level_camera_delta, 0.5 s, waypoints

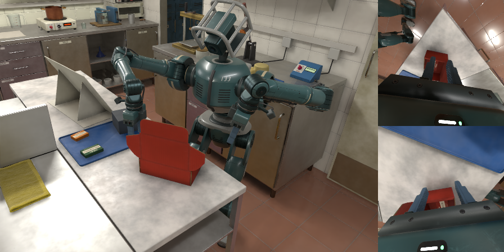R -199 637 1030, 0 100 -1, 31 1 95, 66. L 168 535 860, -25 97 8, -34 -1 -94, 28. Base. Camera 751, 2 50 87, 100 -3 0

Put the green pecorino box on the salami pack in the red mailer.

R387503516500443501500 B500500500
